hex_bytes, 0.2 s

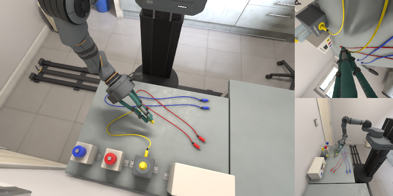R 4 639 208, 64 54 -54, -43 84 34, 15. Base. Camera 722, 0 91 42, 100 0 0

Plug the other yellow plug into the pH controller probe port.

7C47629007EF9838F9FF7800800800
